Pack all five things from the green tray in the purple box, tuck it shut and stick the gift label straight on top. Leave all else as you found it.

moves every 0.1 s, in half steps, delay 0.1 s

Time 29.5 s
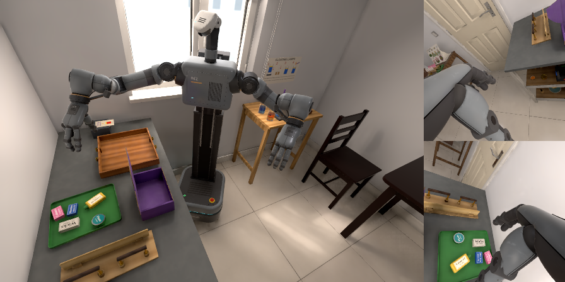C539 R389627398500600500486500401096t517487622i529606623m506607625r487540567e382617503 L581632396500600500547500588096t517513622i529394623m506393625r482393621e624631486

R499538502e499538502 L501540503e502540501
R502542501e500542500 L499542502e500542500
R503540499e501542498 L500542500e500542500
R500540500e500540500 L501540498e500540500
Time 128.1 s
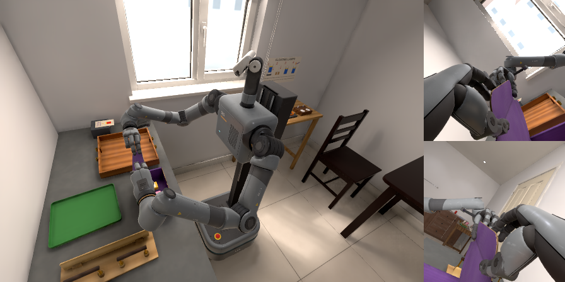C539 R433654413531565430525424440046t518515623i527579625m506577625r487540567e470671516 L448656381465565568530576443047t518485623i527420625m506422625r487460567e548676352

R519520507494474524500t498501500i500497500 L518520509484526519500t497499500
R515520505498474526500 L513520509480526517500t498499500i500502500m500501500
R513520502501478530500t497501500 L511522510478520518500i500501500r500500499
R511520501501484530500i500496500 L509522509477514520500t500499500
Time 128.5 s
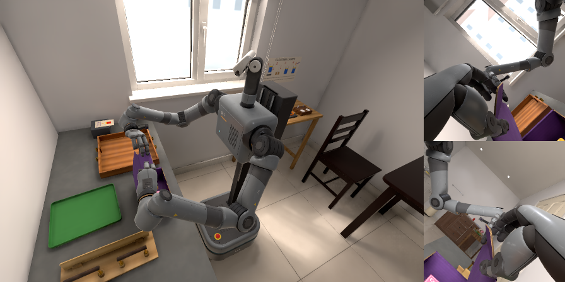C539 R436657414530568433547428449046t518515623i527580625m506577625r487540567e469671514 L452659382467568566510572431048t517485623i527419625m506423625r487460567e546675352

R509520500503490529500i500496500e492488507 L505520507474510516500r500500498
R507520499507494530500t498500500i500498500m500502500 L503520508471508512500t500499500r500500499
R504518500513500531500i500498500 L501518507468502511500m500499500
R503514499518506531500t499498501i500500501m500503500 L503516504465494507500t500502500i500501500m500497500r500500501
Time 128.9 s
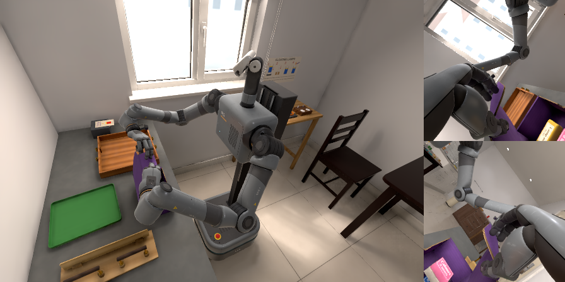C539 R438662415518576437565443450047t516515623i526579625m506578625r487540567e468668515 L453664383463576554497557418047t517484623i527418625m506423625r487460565e546674351

R502508501520510526500t500497501i500501500m500503500 L503510499466488501500t500503500m500496500
R501502503525514522500t501498500 L503502499467486494500t500504500i500501500m500496500r500500501
R497500505529514519500t502496499i500504499m500503500 L500500496467484490500t500505500i500499500m500496500r500500501
R495498506530514515500t502498499 L499498493469486486500t500503500
